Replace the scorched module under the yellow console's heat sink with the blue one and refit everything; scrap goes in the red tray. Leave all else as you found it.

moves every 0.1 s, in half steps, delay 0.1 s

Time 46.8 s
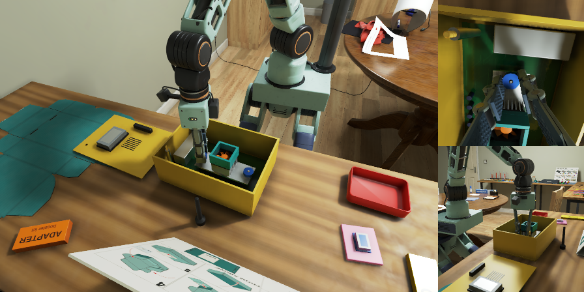C545 R484622367500600500498500600024e522508434

R499496498499380503500
R499496498499392503500
R497496499500414500500
R497496499500442500500e478506515
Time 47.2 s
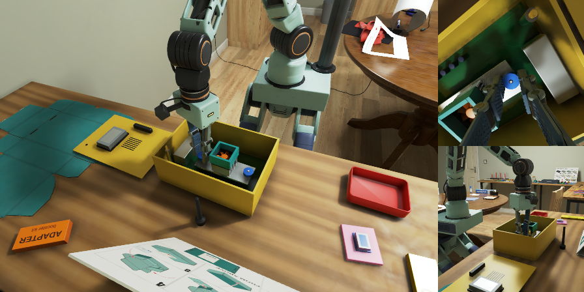C545 R484622367500600500425500566024e517510437

R497496499500474500500
hold
hold
R500500500500500500500
hold
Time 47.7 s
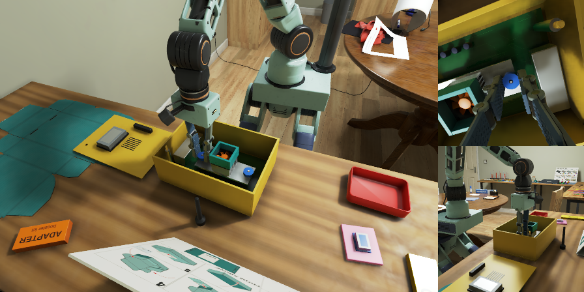C545 R484622367500600500414500550024e514511439

hold
hold
R500500500500500500500
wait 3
R500500500500500500510
R500500500500500500508
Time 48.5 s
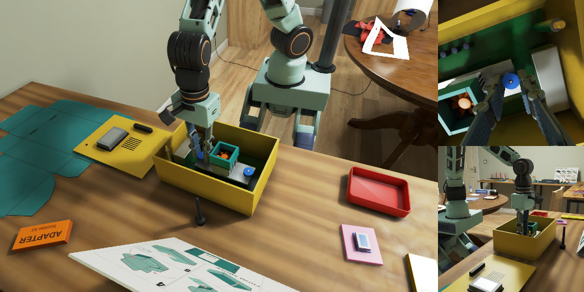C545 R484622367500600501413500550024e514511439

hold
hold
hold
R500500500500534500500
R499498498498582501500
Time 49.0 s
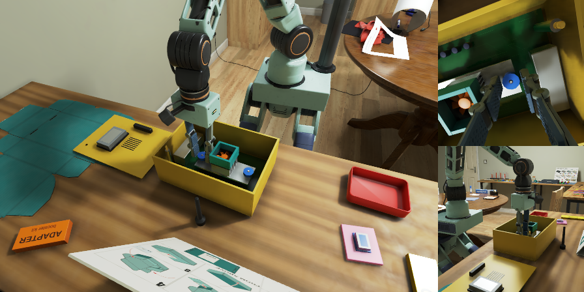C545 R484622367500600500413500550032e514511439

R499496498498612501500
R500498500499618498500
R500500500499620498500
R500500500500618500500
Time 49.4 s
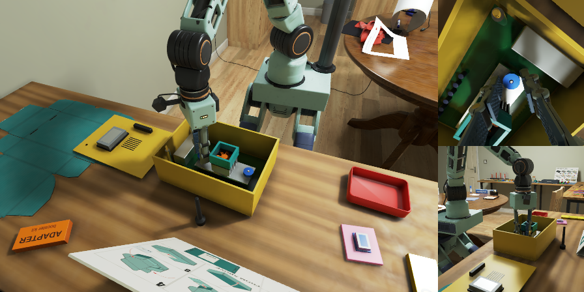C545 R484622367500600500470500595032e519509436

R500500500500620500500
R500500500500620500500
R500498500500620500500
R500500500500618500500
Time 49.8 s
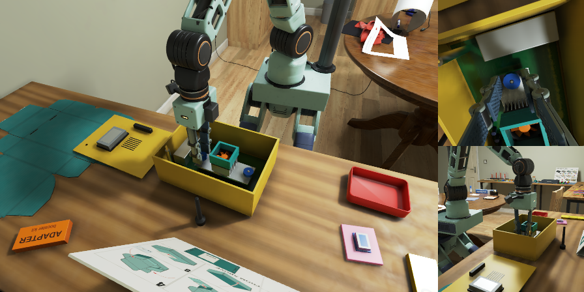C545 R484622367500600500556500583032e524508433

R500500500499618498500
R500500500499620498500
R500500500500620500500
R500502500500618500500
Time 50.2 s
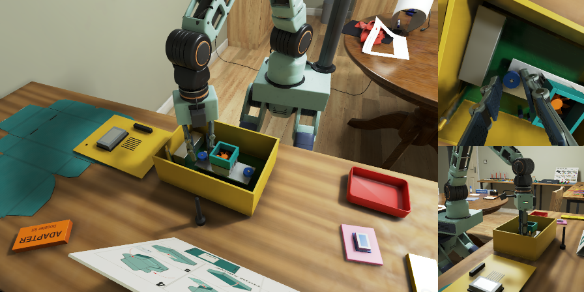C545 R484622367500600500600500508032e528507430

R501500502500618500500
R501500502500620500500
R502500499500618500500
R500502500499620498500
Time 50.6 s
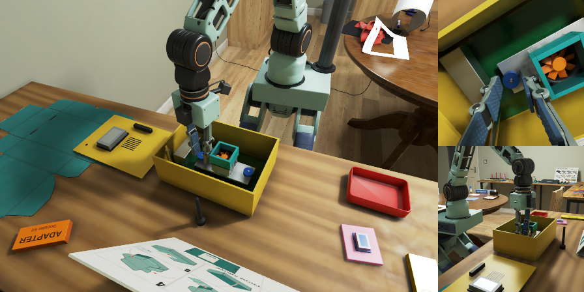C545 R484622367500600500577500436032e532507427

R500500500499618498500
R500500500500618500500
R500500500500620500500
R500500500500620500500
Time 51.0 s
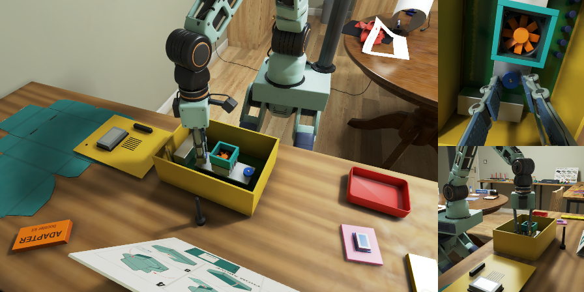C545 R484622367500600500487500401032e535507423

R500500500500620500500
R502500499500620500500
R500500500500620500500
R500502500500620500500
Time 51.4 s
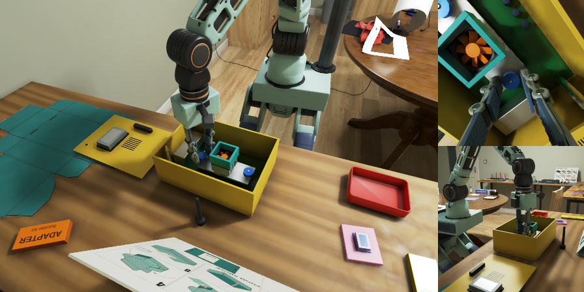C545 R484622367500600500414500448032e540508420

R500502500500618500500
R501500502500618500500
R500500500500606500500
R500502500500582500500
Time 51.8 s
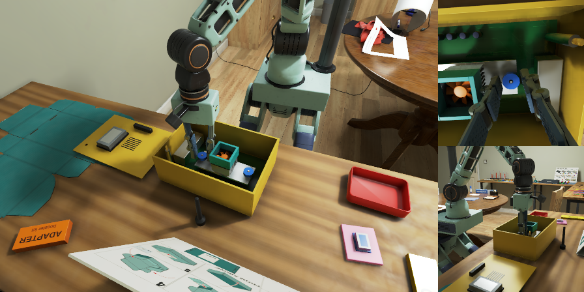C545 R484622367500600500407500536032e544510416

R500500500500552500500
R500500500500522500500
hold
hold
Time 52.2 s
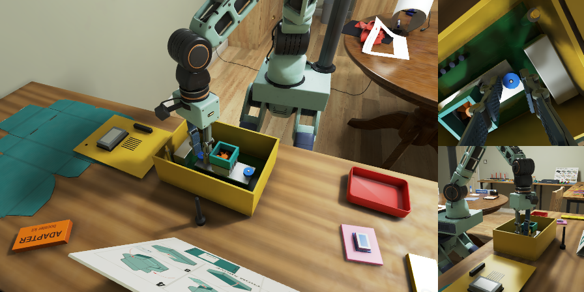C545 R484622367500600500429500571032e547511414

R500500500500498500468
hold
hold
hold
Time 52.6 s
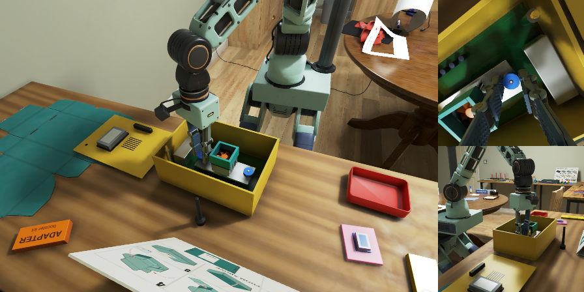C545 R484622367500600500429500570026e547511414

hold
hold
hold
R500498500500470500500
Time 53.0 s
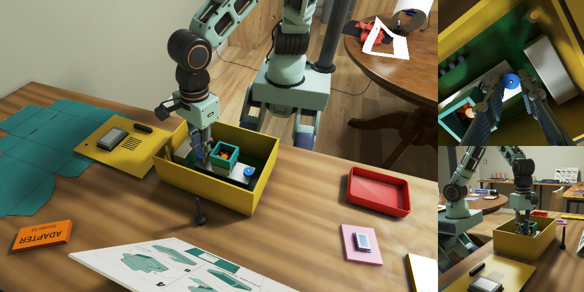C545 R484622367500600500429500570025e547511414

R500498500500420500500
R500498500500390500500
R500498500500380500500
R500498500500380500500
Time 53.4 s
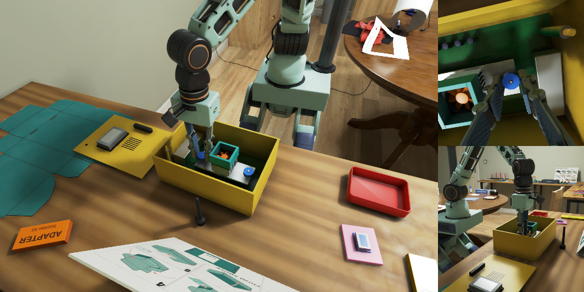C545 R484622367500600500404500528025e544510416

R500498500500382500500
R500498500500380500500
R500498500498380501500
R500498500498380501500
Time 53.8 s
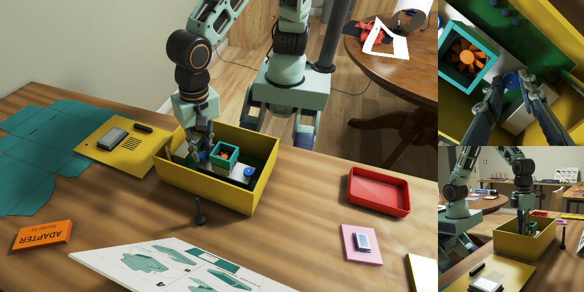C545 R484622367500600501418501443025e539508420

R500496500498382501500
R500496500498380501500
R500496500498380501500
R500496500498382501500
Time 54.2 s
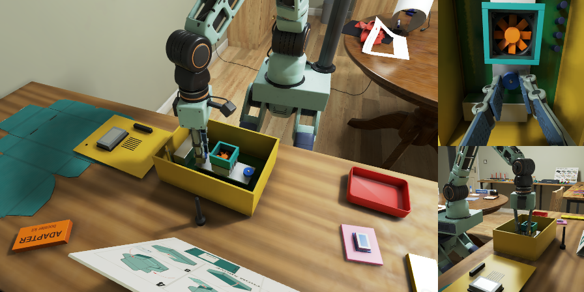C545 R484622367500600501495501400025e535508423

R499496498498380501500
R499496498498382501500
R499496498500382500500
R499496498500380500500
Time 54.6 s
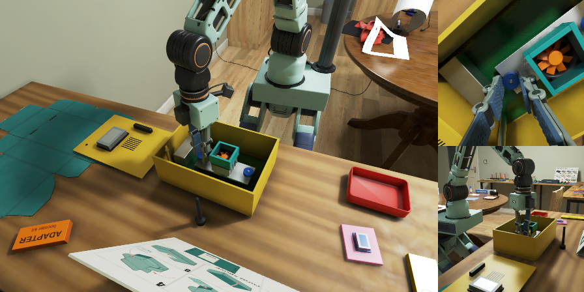C545 R484622367500600500574500433025e532507426

R499496498498382501500
R499496498498380501500
R499496498500382500500
R499496498501380502500
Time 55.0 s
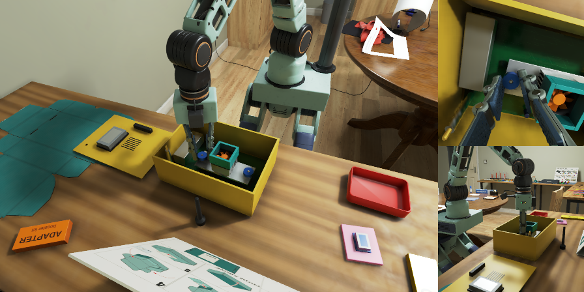C545 R484622367500600500599500516025e528507429

R499496498500380500500
R499496498498378501500
R499496498498380501500
R499496498500380500500
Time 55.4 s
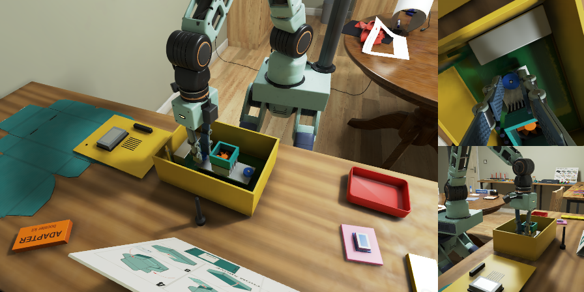C545 R484622367500600501549499587025e524508432

R499496498500380500500
R499496498498382501500
R499496498500380500500
R499496498500394500500e476506518
